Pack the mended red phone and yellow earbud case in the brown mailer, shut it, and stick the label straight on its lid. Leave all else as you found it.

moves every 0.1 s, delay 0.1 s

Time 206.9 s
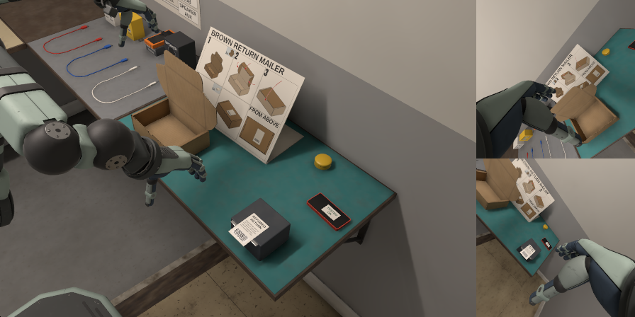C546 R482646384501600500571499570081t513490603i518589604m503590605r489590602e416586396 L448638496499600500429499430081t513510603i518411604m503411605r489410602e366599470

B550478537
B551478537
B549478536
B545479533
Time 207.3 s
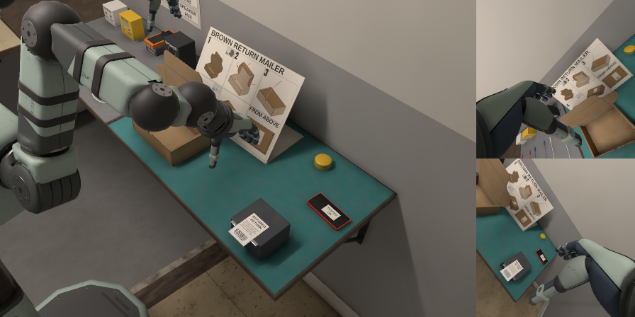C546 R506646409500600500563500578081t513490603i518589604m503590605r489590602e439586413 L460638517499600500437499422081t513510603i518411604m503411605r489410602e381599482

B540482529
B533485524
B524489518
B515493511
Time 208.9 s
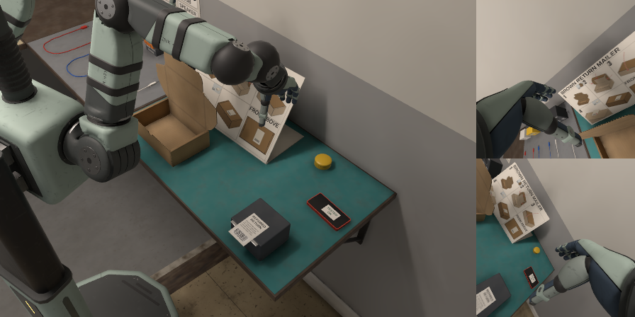C546 R525646432501600500555499583081t513490603i518589604m503590605r489590602e456586428 L467638535499600500445499417081t513510603i518411604m503411605r489410602e390599492

R515529505500503500500t500512503i500494502m500496501 L478507506500506499500
R520538506500505500500t500501501i500498501m500498500 L468509508501508499500
R522542505500506500500t500501500m500498500 L463510508501509499500
R523543504500505499500t500497499 L461511507501510499500
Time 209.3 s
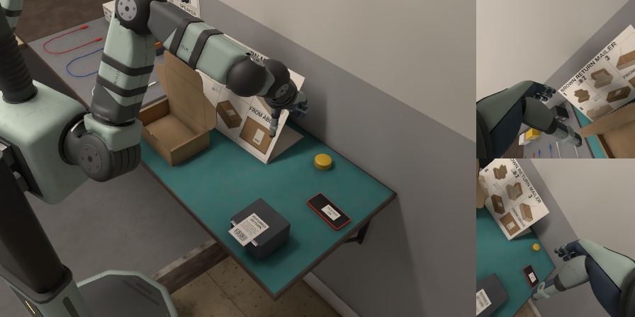C546 R533661435500600500560500580077t513496605i518584606m503586606r489586602e467591432 L457642539500600501437500423081t513510603i518411604m503411605r489410602e372594502

R524544504500505499500 L460511507501510499500
R524544505500505500500e532524511 L461512508500510499500
R524544505500506500500 L461513509500510499500
R524543506500506499500 L462512509501510499500
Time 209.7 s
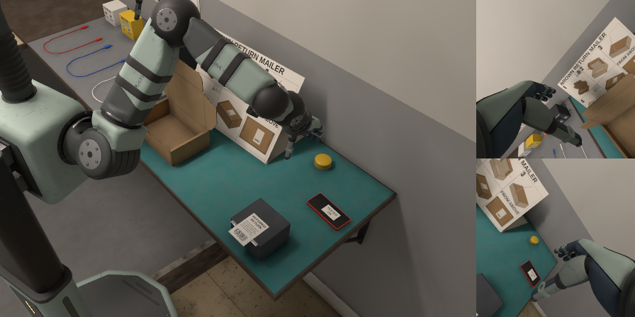C546 R544681437500600500566500575079t513494605i518585606m503586605r489586602e481601435 L440647542502600502425502434081t513510603i518411604m503411605r489410602e351596511

R523543506500505499500t500499500 L461512508501510499500
R523543505500505499500 L460512508500510499500e458518514
R524543505500506499500 L462513508500509499500e461521512
R524543505500506499500 L465516508501509499500
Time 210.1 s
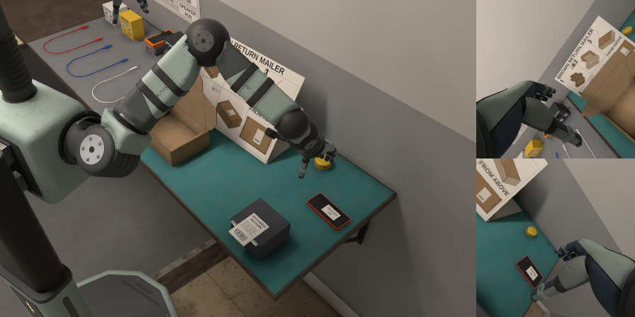C546 R556701439500600500572500569080t513493604i518585606m503586605r489586602e493614437 L424653547504600502416505446081t513510603i518411604m503411605r489410602e331603517

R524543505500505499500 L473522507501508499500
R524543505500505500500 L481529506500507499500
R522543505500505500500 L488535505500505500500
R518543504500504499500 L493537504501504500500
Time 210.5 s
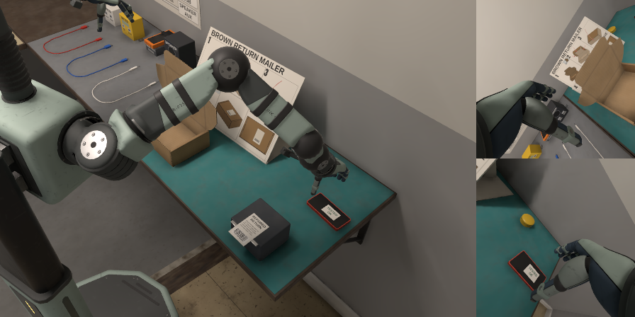C546 R567721442499600500578500563080t513493604i518585606m503586605r489586602e502630435 L414664550506600502410507456081t513510603i518411604m503411605r489410602e321612521

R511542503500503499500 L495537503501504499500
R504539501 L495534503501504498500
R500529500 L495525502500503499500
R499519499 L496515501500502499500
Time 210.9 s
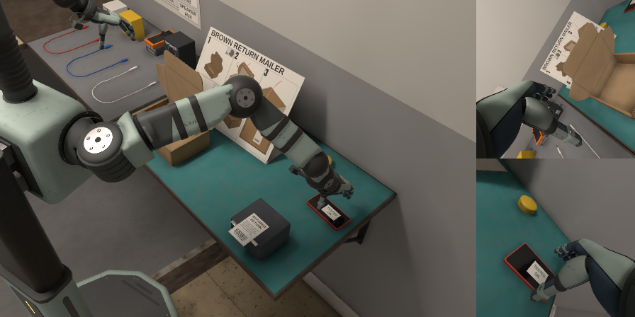C546 R571739443500600500580500560080t513493604i518585606m503586605r489586602e507644434 L412680552508600503408508462081t513510603i518411604m503411605r489410602e319619525

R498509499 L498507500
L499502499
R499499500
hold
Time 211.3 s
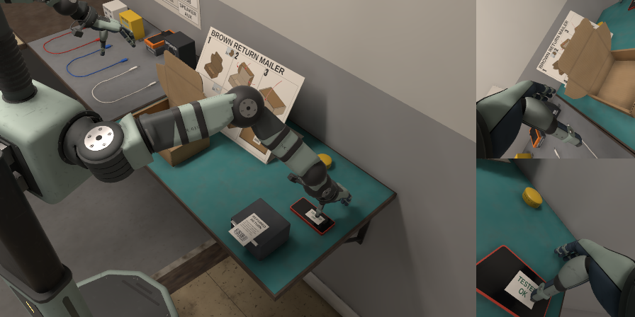C546 R571743443500600500580500560080t513493604i518585606m503586605r489586602e507646434 L412683552508600503407509463081t513510603i518411604m503411605r489410602e318620525

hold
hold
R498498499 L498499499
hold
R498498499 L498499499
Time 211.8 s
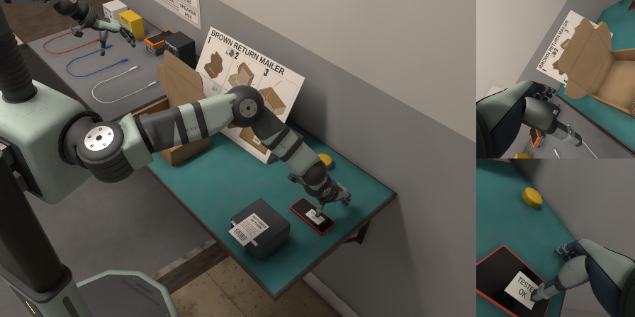C546 R571743443500600500580500560080t513493604i518585606m503586605r489586602e507646434 L412683552508600503407509463081t513510603i518411604m503411605r489410602e318620525

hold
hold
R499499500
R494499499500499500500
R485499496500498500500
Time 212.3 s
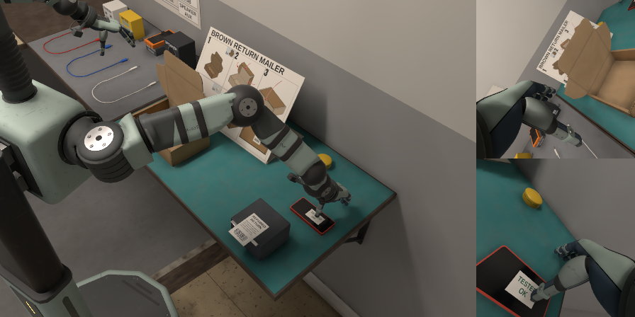C546 R571743443500600500580500561080t513493604i518585606m503586605r489586602e507645434 L412683552508600503407509463081t513510603i518411604m503411605r489410602e318620525

R477499494500497500500
R472500494500496500500e495495510
R476503494500497500500
R487507497
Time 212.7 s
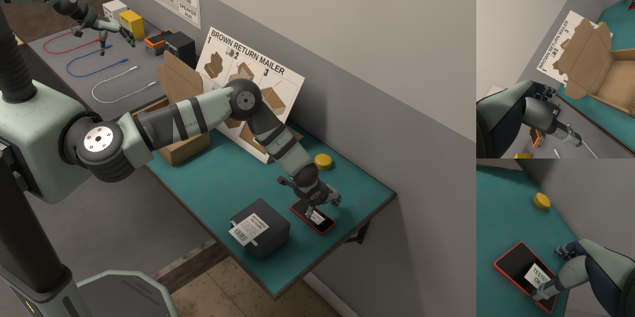C546 R561743441500600500577500564080t513493604i518585606m503586605r489586602e505643438 L411683552508600503407509463081t513510603i518411604m503411605r489410602e318620525

R496508498
hold
L499499499
R499498500501499500500
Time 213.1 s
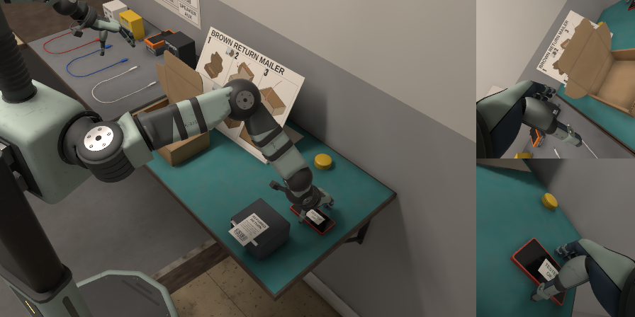C546 R559746440500600500576500565080t513493604i518585606m503586605r489586602e505644437 L412683552508600503407509463081t513510603i518411604m503411605r489410602e318620525

hold
R499499499500500500500
R499501500
R499503500
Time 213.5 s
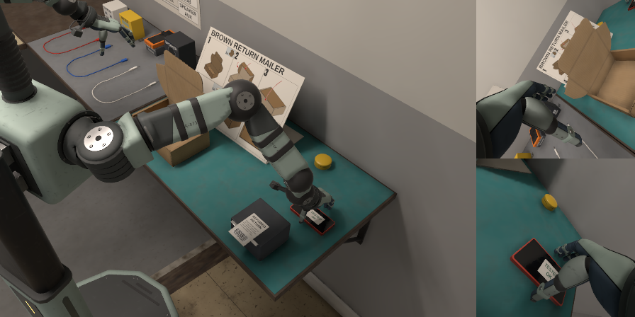C546 R559746440500600500576500565080t513493604i518585606m503586605r489586602e506645437 L411682552508600503407509463081t513510603i518411604m503411605r489410602e318620525

R499504499
R499505499
R499505499
R499505499
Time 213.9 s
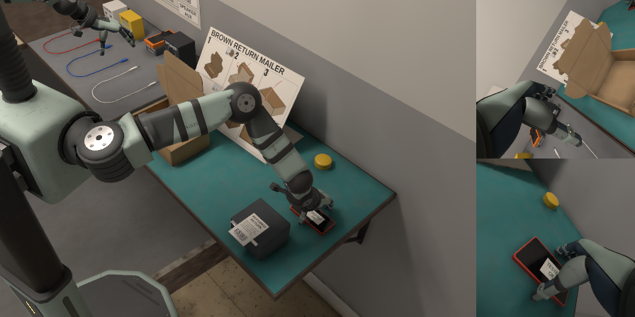C546 R559748440500600500576500565080t513493604i518585606m503586605r489586602e506647437 L411682552508600503407509463081t513510603i518411604m503411605r489410602e318620525

R499504499
R499499499
hold
R499499500
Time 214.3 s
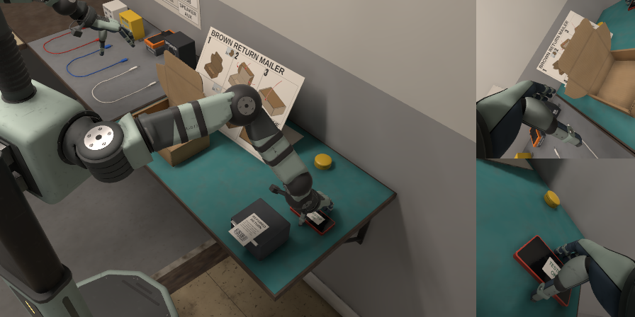C546 R559749440500600500576500565080t513493604i518585606m503586605r489586602e506647437 L411682552508600503408509463081t513510603i518411604m503411605r489410602e318620525

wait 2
Rm500499500
Rt500501500i500502499
Rt500504500i500499500m500496500r500496500
Rt500505500i500498500m500495500r500495500
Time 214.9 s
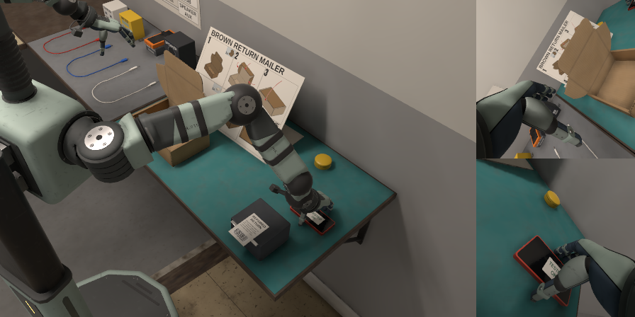C546 R559749440500600500576500565078t513494604i518584606m503585605r489586602e506647437 L411682552508600503407509463081t513510603i518411604m503411605r489410602e318620525

Rt500505500i500499499m500495500r500495500
Rt500505500i500501499m500495500r500495500
Rt500505500i500502499m500495500r500495500
Rt500505500i500504499m500495500r500495500
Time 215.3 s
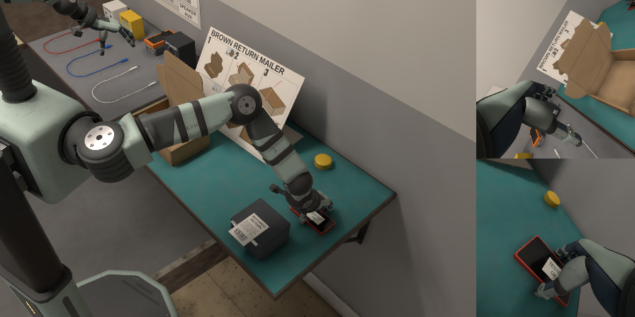C546 R559749440500600500576500565067t513500605i517580607m503579605r490579602e506647437 L411682552508600503407509463081t513510603i518411604m503411605r489410602e318620525

Rt500505500i500508498m500495500r500495500
Rt500505500m500495500r500495500
Rt500504500m500495500r500495500
Rt500501500m500499500r500501500
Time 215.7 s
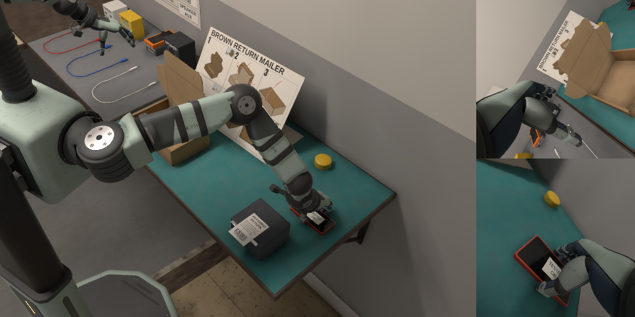C546 R559749440500600500576500565063t513505605i517586605m503574605r490574602e506647437 L411682552508600503407509463081t513510603i518411604m503411605r489410602e318620525

Rt500507500i500496501m500498500
Rt500514499i500492502m500497499
Rt501518498i500490502m500495499r500499500
Rt500516499r500498500
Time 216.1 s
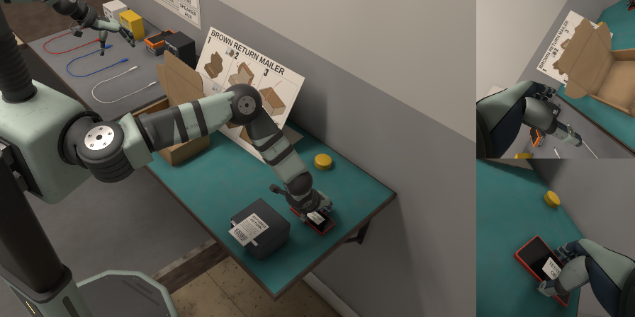C546 R559749440500600500576500565058t513508604i517582606m503575605r490576602e506647437 L411682552508600503407509463081t513510603i518411604m503411605r489410602e318620525

Rt500515499i500494501m500489499r500496500
Rt499515498m501487499
hold
Ri500496500
Rr501496500
Re502494492
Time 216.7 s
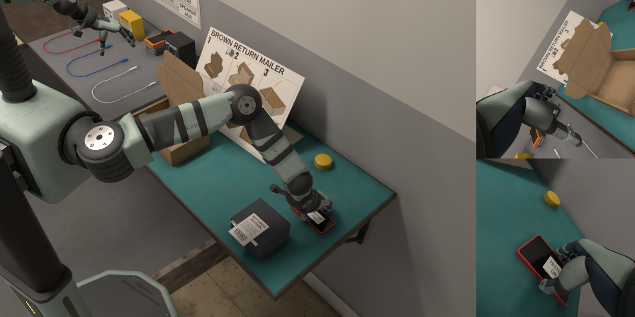C546 R559749440500600500576500565054t514509604i517577607m503575605r489575602e506647437 L411683552508600503407509463081t513510603i518411604m503411605r489410602e318620525

Re506488479
Re507486472
R498499500t498516498r500496500e507488469
Re506491467
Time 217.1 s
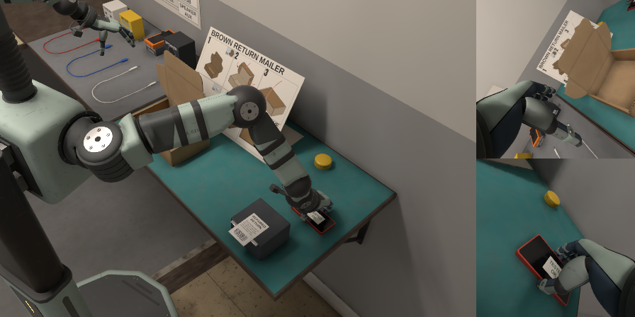C546 R559749440500600500576500565054t514509604i517577607m503575605r490575602e509641425 L411682552508600503407509463081t513510603i518411604m503411605r489410602e318620525

Re505495466
Re504498466
R499496500e501496476
R499491500e499494490
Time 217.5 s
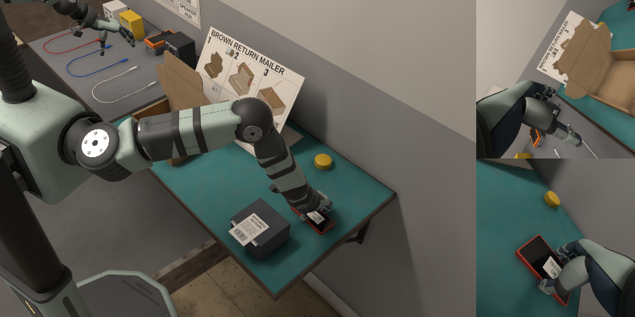C546 R559749440500600500576500565054t514509604i517577607m503575605r489575602e510639411 L412682552508600503407509463081t513510603i518411604m503411605r489410602e318620525

R498481501
R495470502
R486466508
R475468515t497516498i500498500
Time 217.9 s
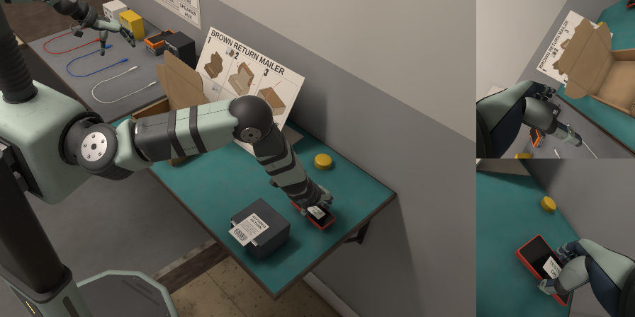C546 R558739441500600500576500565054t514509604i517577607m503575605r489575602e507629411 L412682552508600503407509463081t513510603i518411604m503411605r489410602e318621525

R466473520
R460477523
R457480525
R457481524500501500500
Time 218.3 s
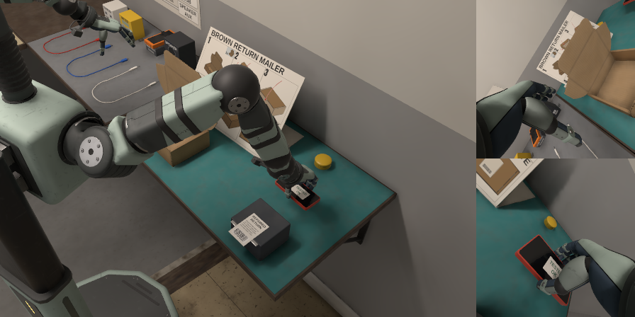C546 R543728451500600500576500565054t513509604i517577607m503575605r489575602e500615417 L411682552508600503407509463081t513510603i518411604m503411605r489410602e318620525

R456484522
R454486522
R453488521
R453489520
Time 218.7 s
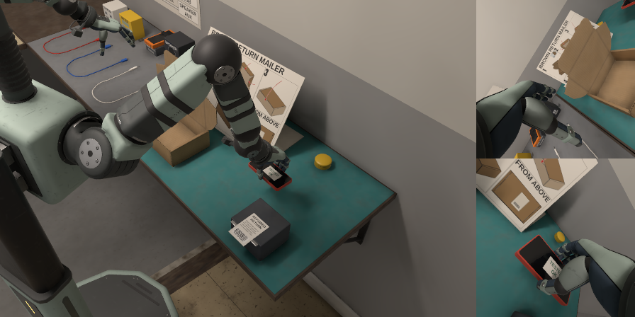C546 R523722462501600500577499564054t513509604i517577607m503575605r489575602e491606427 L411683552508600503407509463081t513510603i518411604m503411605r489410602e318620525

R453491520499500501500e473487531
R453492521e468489536
R453493521500500500500e460492540
R452495522e452495542
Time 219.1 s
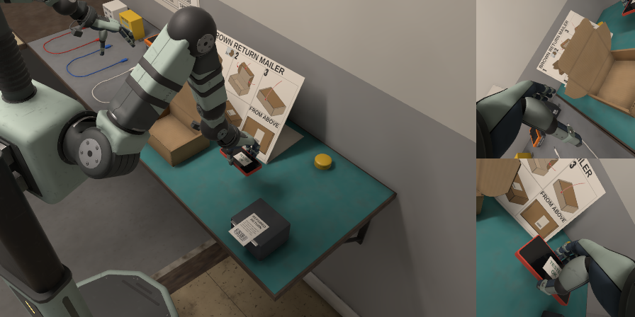C546 R502718471500600500577500564054t513509604i517577607m503575605r489575602e476601442 L411682552508600503407509463081t513510603i518411604m503411605r489410602e318620525

R452497522e446498539
R453497522e443501533
R454498522e453502523
R455498523500500500500e471504514
